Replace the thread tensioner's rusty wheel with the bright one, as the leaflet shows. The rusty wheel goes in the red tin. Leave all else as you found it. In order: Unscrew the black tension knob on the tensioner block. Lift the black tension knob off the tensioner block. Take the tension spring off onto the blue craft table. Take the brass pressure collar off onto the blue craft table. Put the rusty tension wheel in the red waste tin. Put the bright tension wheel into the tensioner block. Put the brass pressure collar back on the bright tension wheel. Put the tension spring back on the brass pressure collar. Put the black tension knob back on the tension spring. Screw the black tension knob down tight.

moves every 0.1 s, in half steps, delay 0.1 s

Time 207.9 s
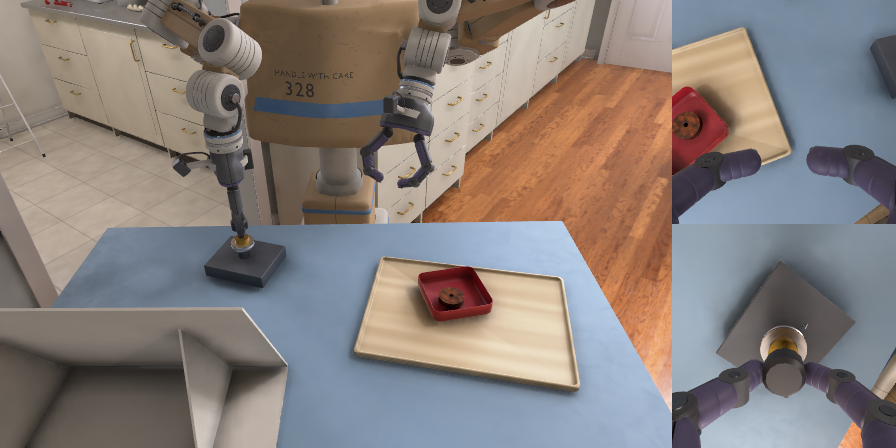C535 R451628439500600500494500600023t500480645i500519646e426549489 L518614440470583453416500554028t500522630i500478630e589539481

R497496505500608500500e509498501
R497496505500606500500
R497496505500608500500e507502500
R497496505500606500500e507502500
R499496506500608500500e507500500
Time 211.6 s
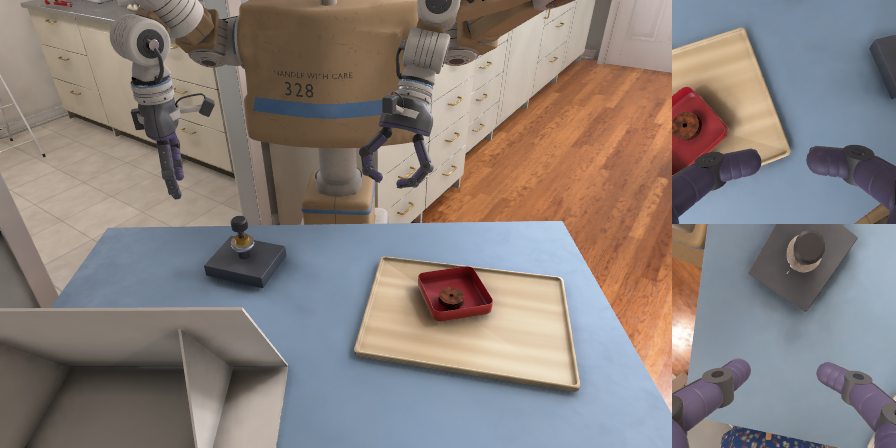C535 R425606440501600500518500402046t500468646i500531647e416535498 L517613440470583453416500554028t500522630i500478630e590539481

hold
hold
R500500504
hold
hold
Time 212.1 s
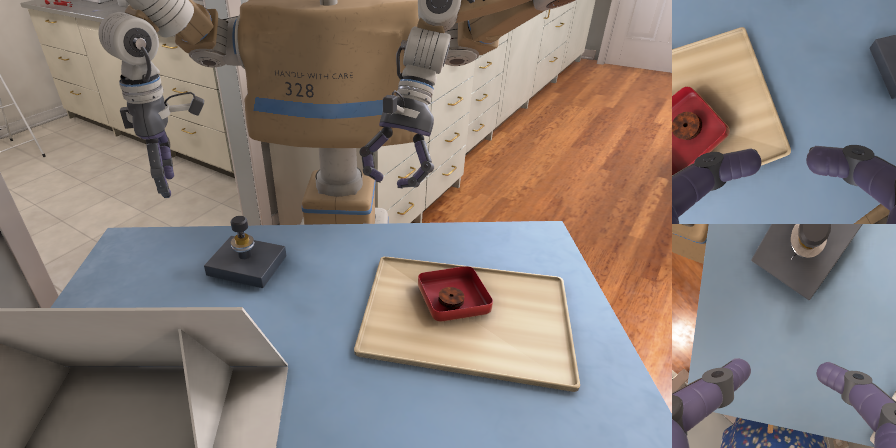C535 R423606440500600500518500402046t500468646i500531647e415535498 L518613440470583453416500554028t500522630i500478630e589539481

hold
hold
hold
hold
hold
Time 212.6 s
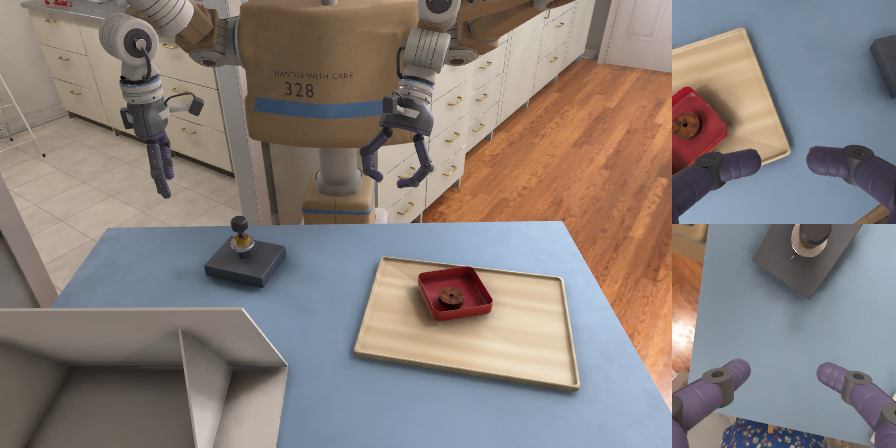C535 R423606440500600500518500402046t500468646i500531647e415535498 L518613440470583453416500554028t500522630i500478630e589539481

hold
hold
hold
hold
hold
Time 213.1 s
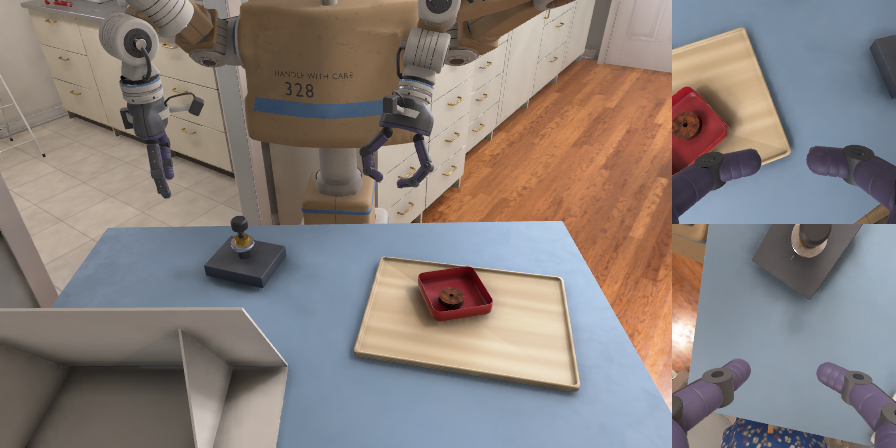C535 R423606440500600500518500402046t500468646i500531647e415535498 L518613440470583453416500554028t500522630i500478630e589539481

done
